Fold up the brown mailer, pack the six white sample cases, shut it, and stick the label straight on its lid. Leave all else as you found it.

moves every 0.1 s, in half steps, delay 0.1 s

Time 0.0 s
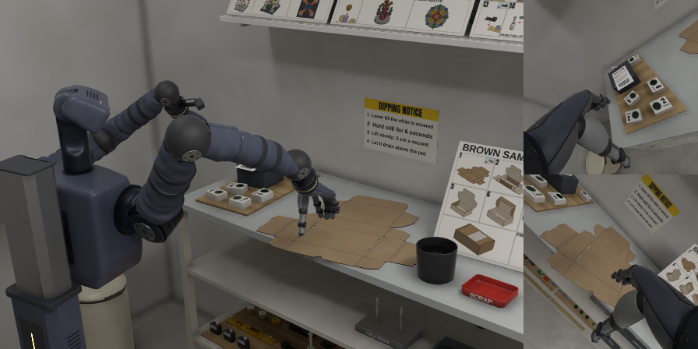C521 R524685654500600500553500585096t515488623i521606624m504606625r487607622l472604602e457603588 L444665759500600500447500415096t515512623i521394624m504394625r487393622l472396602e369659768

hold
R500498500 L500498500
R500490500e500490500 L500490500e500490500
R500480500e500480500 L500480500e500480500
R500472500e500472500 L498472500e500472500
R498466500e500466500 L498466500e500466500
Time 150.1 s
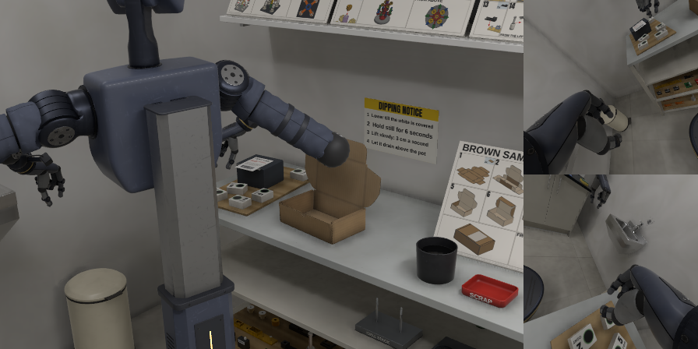C521 R464675746486599502401486505012t516528625i515566625m507544574r490540566l479539560e541648686 L350675696505599512461513409020t515478624i516429626m506457575r490460566l478461559e302617597

B502500443
B502500439
B502500434
R502500499 B502500429
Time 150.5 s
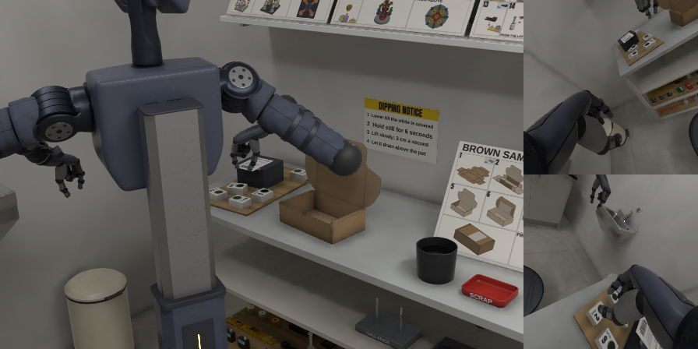C521 R481675740487599504404486522012t516528625i515566625m507544574r490540566l479539560e547648668 L360675710507599511445513417020t515478624i516429626m506457575r490460566l478461559e296617622

B502500426
R500500498 B503500424
B503500422
R500500500 B502500419
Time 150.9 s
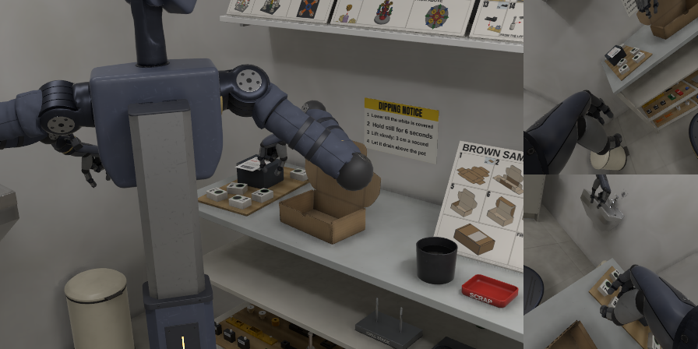C521 R502675728488599507411486544012t516528625i515566625m507544574r490540566l479539560e549648643 L377675726510599509428513432020t515478624i516429626m506457575r490460566l478461559e295617655

B502500418
B503500417
B503500417
B503500417
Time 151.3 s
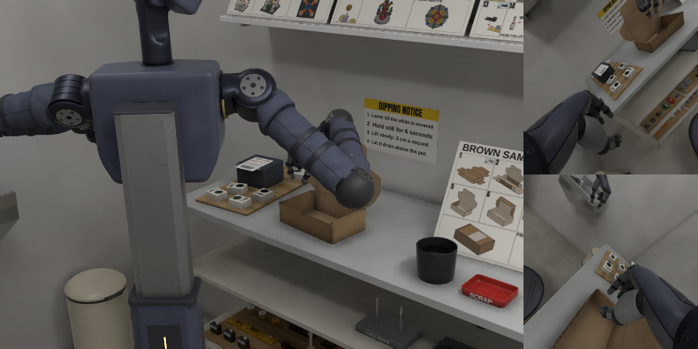C521 R521675709490599510425486564012t516528625i515566625m507544574r490540566l479539560e545648615 L399675739512599507413513452020t515478624i516429626m506457575r490460566l478461559e302617690

B503500418
L500500500 B502500419
B502500421
B503500424
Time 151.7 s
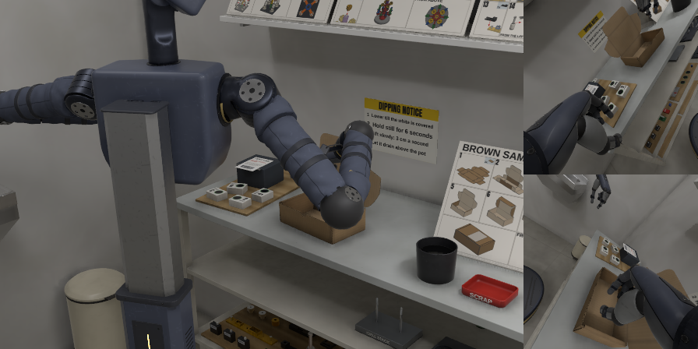C521 R534675687493599512443486581012t516528625i515566625m507544574r490540566l479539560e534648589 L424675746513599503404513475020t515478624i516429626m506457575r490460566l478461559e317617723

B503500427
B502500430
B502500434
B502500439
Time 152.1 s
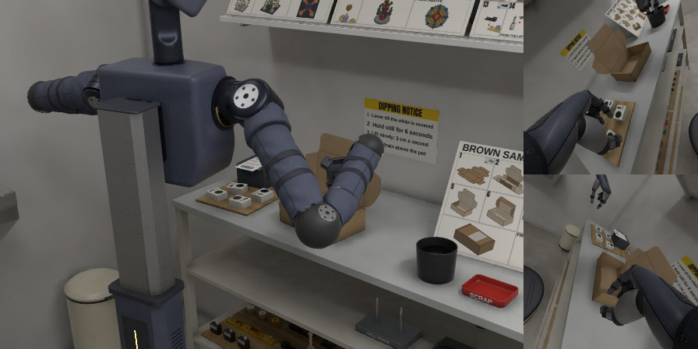C521 R541675664496599513463486592012t516528625i515566625m507544574r490540566l479539560e519648569 L447675747513599500401513498020t515478624i516429626m506457575r490460566l478461559e338617749

B502500444
B502500449
R500500502 B502500454
B501500460
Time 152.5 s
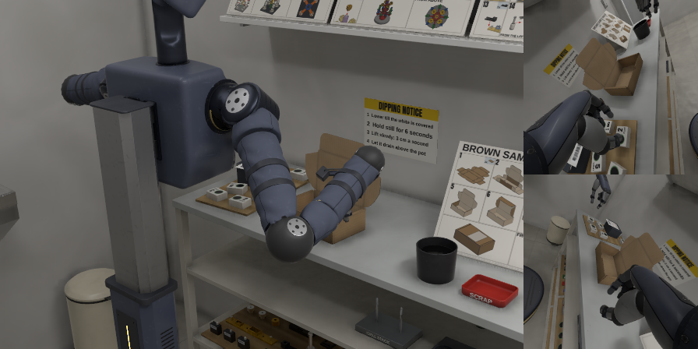C521 R543675646498599514480486597012t516528625i515566625m507544574r490540566l479539560e504648556 L465675743513599498402513515020t515478624i516429626m506457575r490460566l478461559e358617765

B501500466
B501500472
L498500500 B501500479
R501500502 L498500501 B500500486
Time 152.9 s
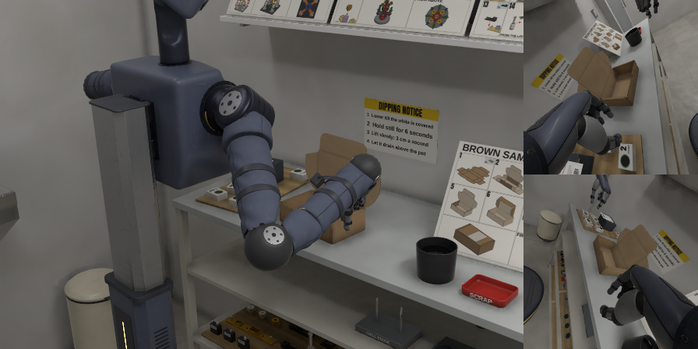C521 R542675634500599514491486599012t516528625i515566625m507544574r490540566l479539560e494648549 L476675740513599497404513526020t515478624i516429626m506457575r490460566l478461559e372617773

B500500492
hold
hold
hold
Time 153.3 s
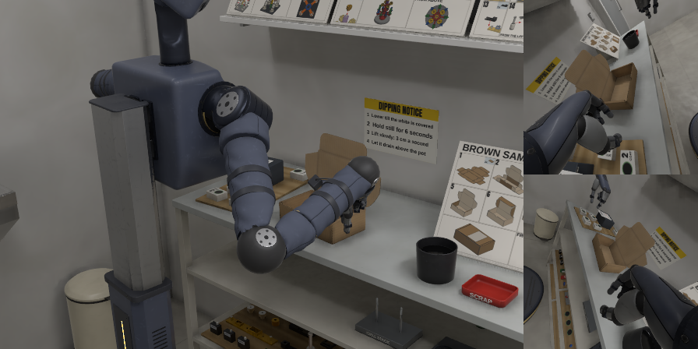C521 R542675632500599514494486599012t516528625i515566625m507544574r490540566l479539560e492648548 L478675739513599496405513529020t515478624i516429626m506457575r490460566l478461559e375617775

Lt500501500i500499500
Lt500507501i500491501m500499509
Lt500519502i501479501m499488532
Lt500528500i504472500m499459547
Lt501527497i504479498m498446537
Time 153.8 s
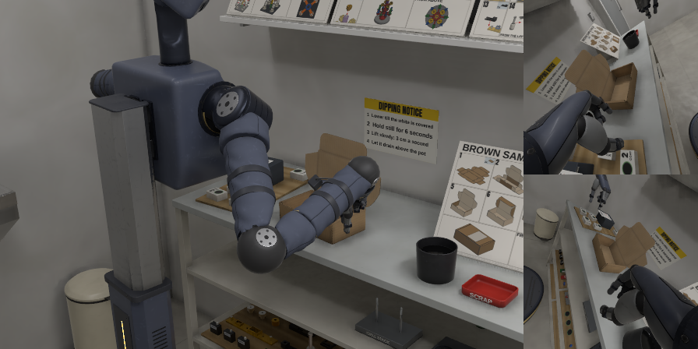C521 R542675632500599514494486599012t516528625i515566625m507544574r490540566l479539560e492648548 L478675739513599496405513528043t514490626i516413627m505452598r490460566l478461559e375616774

Li503487498m501453517
Li505494498m502473502
hold
hold
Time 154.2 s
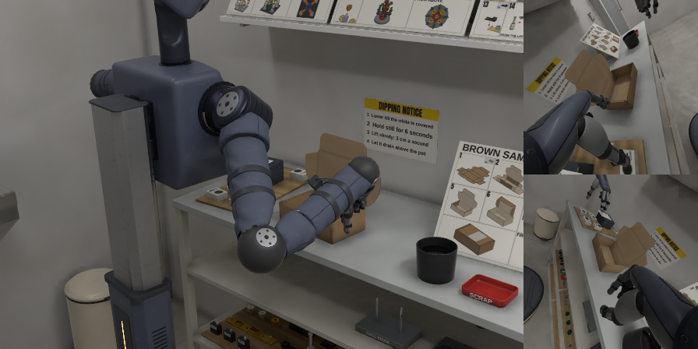C521 R542675632500599514494486599012t516528625i515566625m507544574r490540566l479539560e492648548 L478675739513599496405513528096t515512623i522397625m506396625r490460566l478461559e375616774

Lm500498500
hold
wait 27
L499504504500504502500t500498501i500498499m500501500
L496526528503520507500t500489502i500506500m500510500
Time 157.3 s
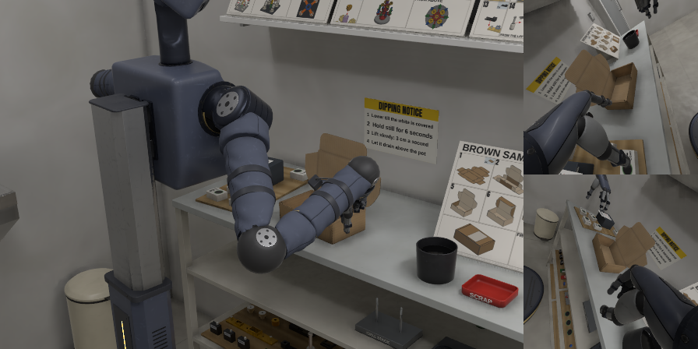C521 R542675632500599514494486599012t516528625i515566625m507544574r490540566l479539560e492648548 L478675739513599496405513529096t515512623i523399626m506393625r490460566l478461559e375616774

L492550552507536512500i500509499m500513500
L489562565509546514500t500493501i500508499m500512500
L488564567507548514500t499496500i500501499m500505500
R500500500 L492542543504534509500t499497500i500501500m500503500
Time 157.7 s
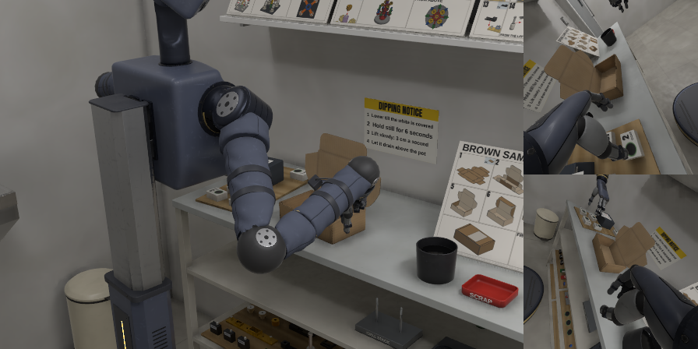C521 R542675632500599514494486599012t516528625i515566625m507544574r490540566l479539560e492648548 L475686751503600499416503554080t516502625i523408625m506407625r490460566l478461559e378619776

L498514516t500497500
Lt500495500i500504500m500504500
Lt500500499i501500500m500501500
Lt500499500
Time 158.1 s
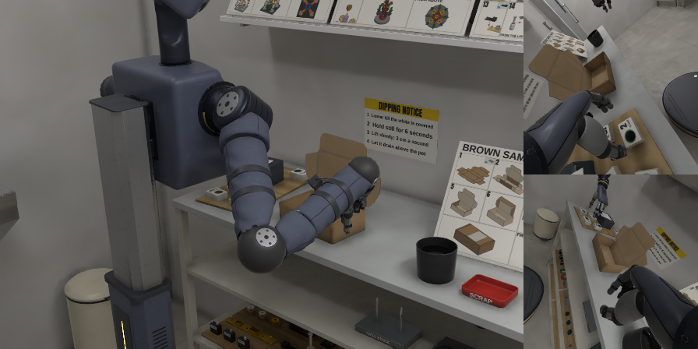C521 R542675632500599514494486599012t516528625i515566625m507544574r490540566l479539560e492648548 L475690755500600500422500563072t515497625i523410625m506410625r490460566l478461559e382622776

Lt500501500
Lm500499500
L502500500
hold
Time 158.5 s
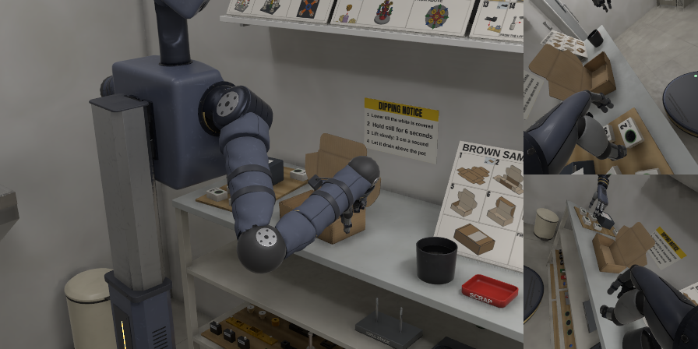C521 R542675632500599514494486599012t516528625i515566625m507544574r490540566l479539560e492648548 L475690755500600500422500563074t515498624i524409625m506409625r490460566l478461559e382622776

L500500500
hold
hold
L500530502500502500500
L497560503
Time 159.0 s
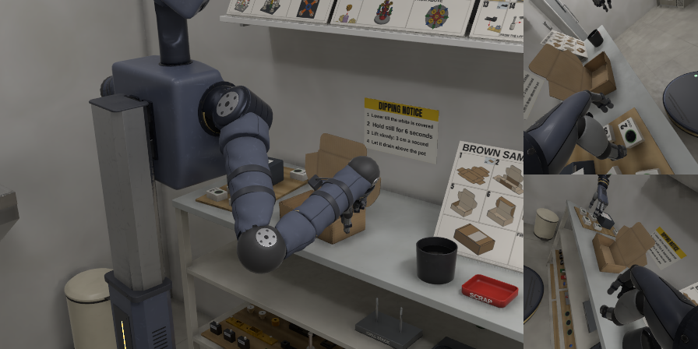C521 R542675632500599514494486599012t516528625i515566625m507544574r490540566l479539560e492648548 L475691755500600500422500563074t515498624i524409625m506409625r490460566l478461559e382622776

L498566501
L500560502
L500554502
L500548500
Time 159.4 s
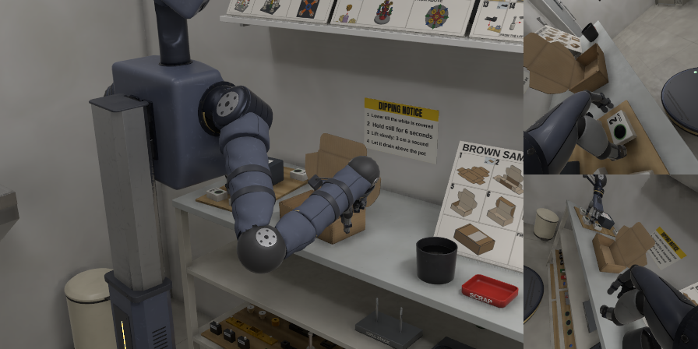C521 R542675632500599514494486599012t516528625i515566625m507544574r490540566l479539560e492648548 L475705755500600500423500563074t515498624i524409625m506409625r490460566l478461559e384628775

L500530500
hold
hold
hold
hold
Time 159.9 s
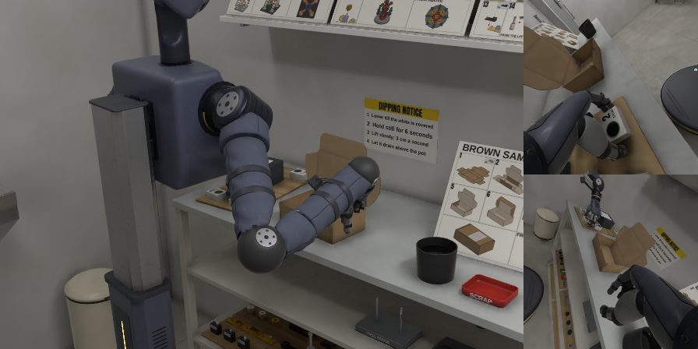C521 R542675632500599514494486599012t516528625i515566625m507544574r490540566l479539560e492648548 L475710755500600500423500563074t515498624i524409625m506409625r490460566l478461559e385631775

Lt500496500i500505500m500504500
Lt500495500m500505500
Li500505500m500505500
Lt500496500i500505500m500505500
Lt500496500i500505500m500505500
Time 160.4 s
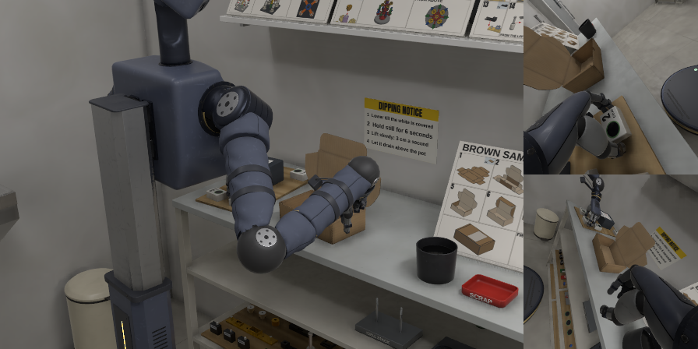C521 R542675632500599514494486599012t516528625i515566625m507544574r490540566l479539560e492648548 L475710755500600500423500563065t515493624i524414625m506414625r490460566l478461559e385631775

Lt500496500i500505500m500505500
Lt500496500i500505500m500505500
Lt500496500i500505500m500505500
L500494500t500499500i499500500m500501500
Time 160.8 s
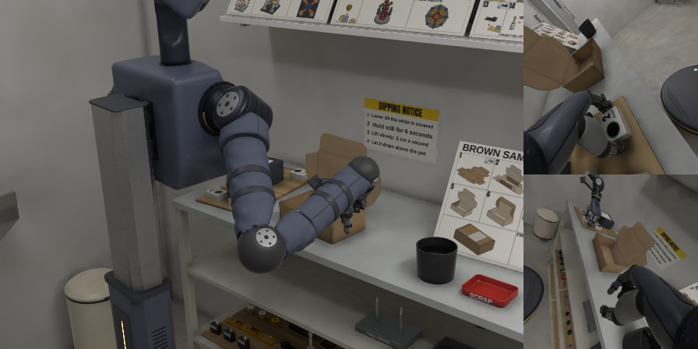C521 R542675632500599514494486599012t516528625i515566625m507544574r490540566l479539560e492648548 L475710755500600500423500563056t515490624i524420625m506420625r490460566l478461559e385631775

L500462500t500492500i499502500m500502500r500500499
L500428498t501485499i499506500m500505499r500500497l501500497
L503414497500498500500t501481498i499508499m500508498
L511418490500494500500t501483498i500509499r500500497
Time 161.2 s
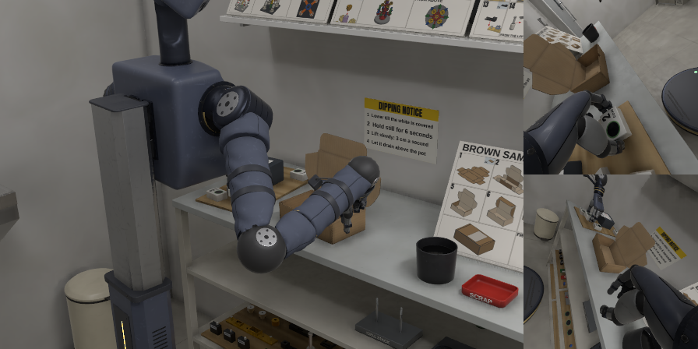C521 R542675632500599514494486599012t516528625i515566625m507544574r490540566l479539560e492648548 L475699755500600500422500563054t515488625i524420626m506420625r490460564l479460558e384627775

L540438468500476500500t501482498i500511499m500510498r500500497l500500498
L573458443500458500500l500500498
L591472429500448500500i499510499r500500497l500499498e570562500
L598478424500444502500l501499498e591586488
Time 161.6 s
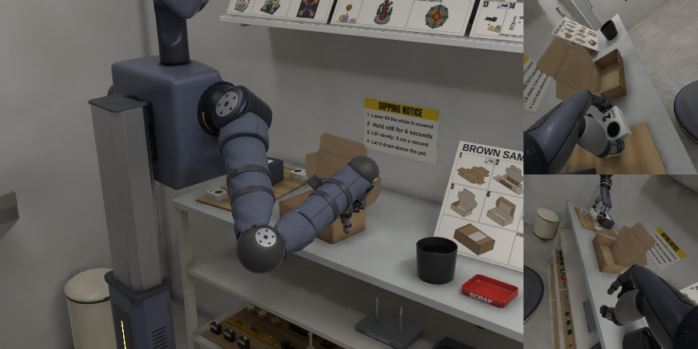C521 R542675632500599514494486599012t516528625i515566625m507544574r490540566l479539560e492648548 L486687747500600501410500544053t515489625i524421626m507421625r490460561l479460555e387627777

L603484421500440500500r500499497l500499498
L605490420500438498500
L605498420500438498500l500499498
L606504418502436500500r500499499
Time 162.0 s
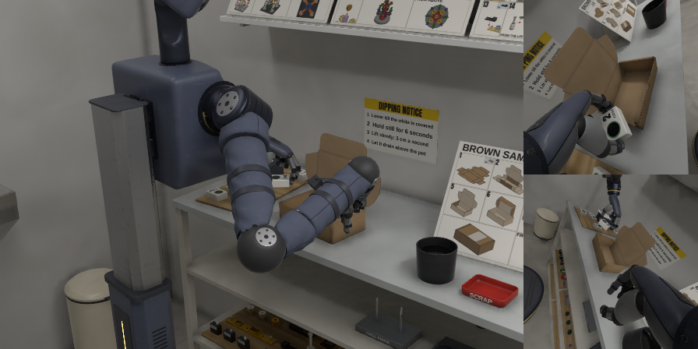C521 R542675632500599514494486599012t516528625i515566625m507544574r490540566l479539560e492647548 L509684730500600500400500500053t515489625i524421626m507421625r490459558l478459553e411647772

L606512418502438500500
L604520417502438500500e642540394
L597530420502442500500r499499499e628518394
L591536427502446499500e606508391
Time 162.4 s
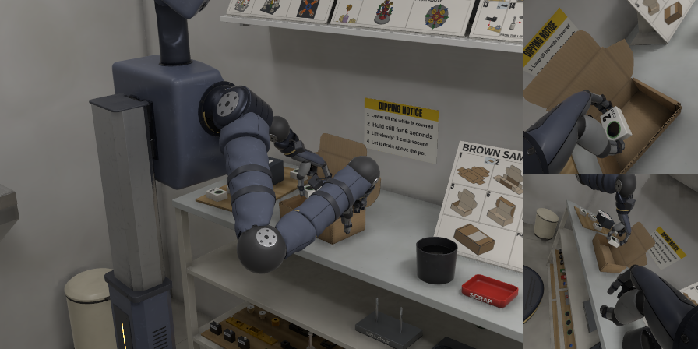C521 R542676632500599514494486599012t516528625i515566625m507544574r490540566l479539560e492648548 L532687713500600500411500455053t515489625i524421626m507421625r490458557l479458551e444661751

L561550451500464500500
L523568479500484500500
L503578497
L498576501
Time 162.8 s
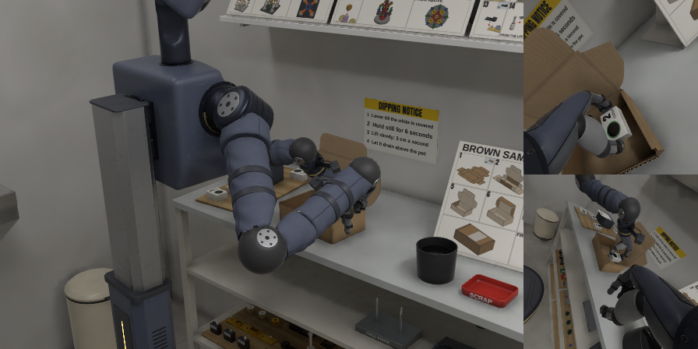C521 R543676631500599514494486599012t516528625i515566625m507544574r490540566l479539560e492648548 L543699704500600500423500436053t515489625i524421626m507421625r490458556l478458551e458663734

L498560501
L498542500
L500524500
hold
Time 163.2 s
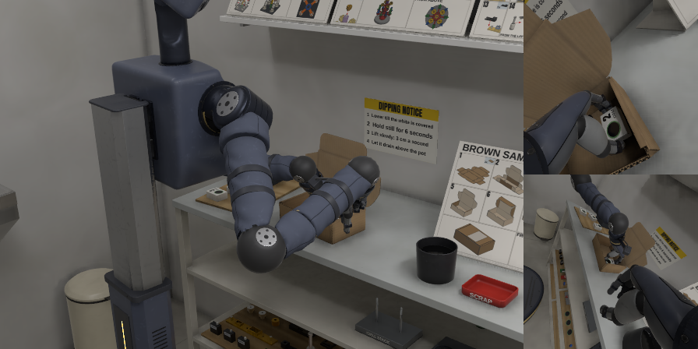C521 R542675632500599514494486599012t516528625i515566625m507544574r490540566l479539560e492648548 L543711704500600500423500436053t515489625i524421626m507421625r490458556l478458551e455666732

L498500501
hold
hold
hold
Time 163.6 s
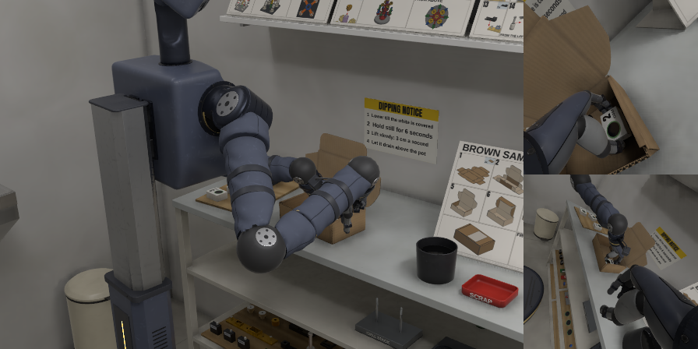C521 R542675632500599514494486599012t516528625i515566625m507544574r490540566l479539560e492648548 L543711704500600500423500436053t515489625i524421626m507421625r490458556l478458551e455667732

Lt500489499i500506499m499505499
Lt500498500i500501500m500501500
Lt500501500i500499500m500499500
Lt500502500i500497500m500497500
Lt500503500i500496500m500496500
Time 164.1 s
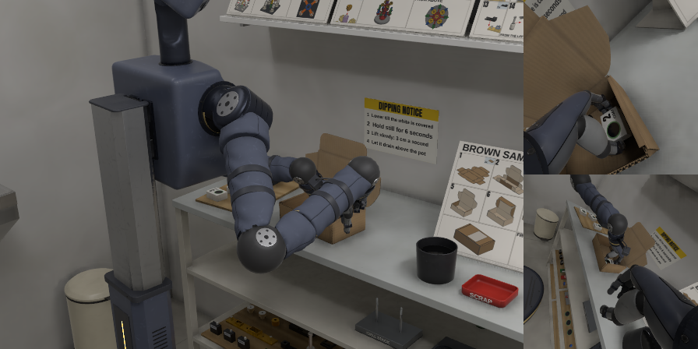C521 R542675632500599514494486599012t516528625i515566625m507544574r490540566l479539560e492648548 L543711704500600500423500436056t515490625i524420626m507420625r490458556l478458551e455667732

Lt500506500i500493500m500493500r500501501l500501501
Lt500504500i500493500m500494500r500503503l500502504
L500500500r500501506l500501503
L500486500r500500505l501501505e506494508
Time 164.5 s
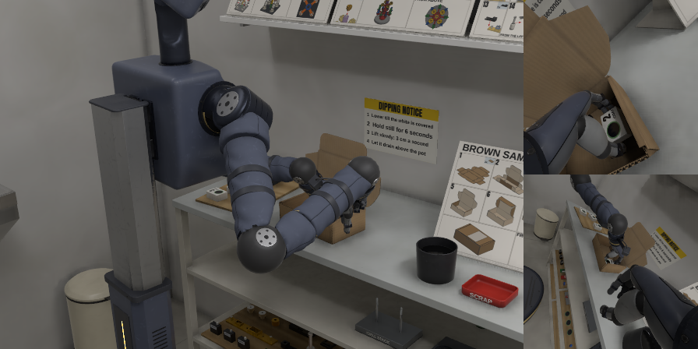C521 R542675632500599514494486599012t516528625i515566625m507544574r490540566l479539560e492648548 L543711704500600500423500436068t515495625i524413626m507413625r490459558l478459553e455667732

L500454500r500500503e514488511
L500426500r500500502l501501504e518484512
L498416500r500500502l500500502e520480511
L485424511r500500502l500500502
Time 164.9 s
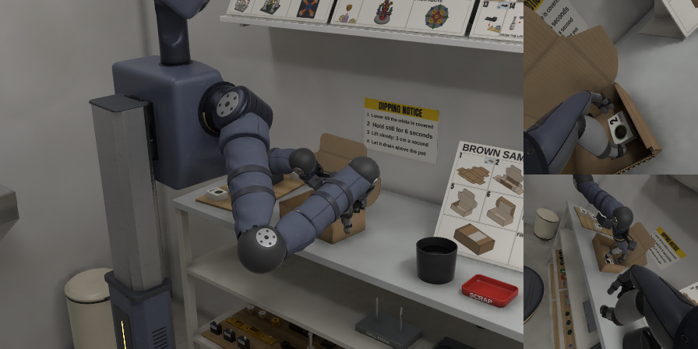C521 R542675632500599514494486599012t516528625i515566625m507544574r490540566l479539560e492648548 L543702704500600500423500436069t515496625i524411626m507412625r490460563l479461558e457664734

L457444535500498500500r500500502
L431466560500494502500
L414478576500494502500r500500501e429504566
L408486585500494500500e414500570
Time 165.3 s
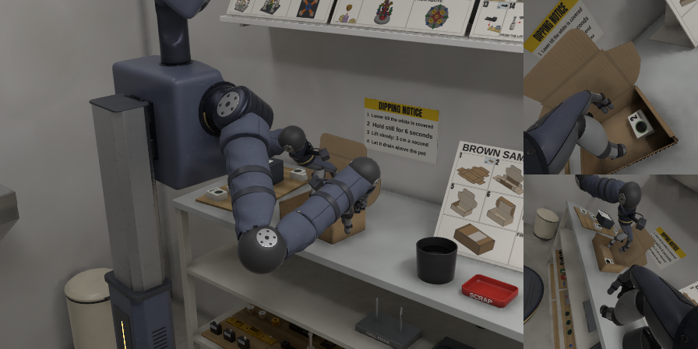C521 R542676631500599514494486599012t516528625i515566625m507544574r490540566l479539560e492648548 L535689711500600500425500434069t515496625i524411626m507412625r490460565l479461560e452663741

L409490590500494500500e404494568
L414496595500494502500e399486565
L421500599500494502500e396478560
L429504602500494502500e395470553
